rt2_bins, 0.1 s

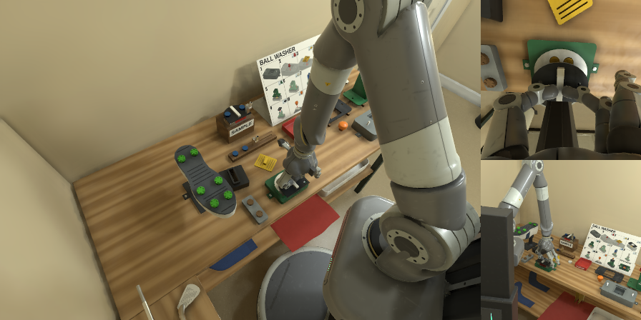R 336 -210 66, 0 0 -100, -45 -89 0, 4, tips 0 -16 158, 30 105 172, 0 11 160, -30 96 176. Base. Camera 271 315 875, 28 -52 -81, -88 -48 0

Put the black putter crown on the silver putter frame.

0 130 127 127 128 128 128 255 128 128 128 128 128 128 128 128 128 128 128 128 128 128 128
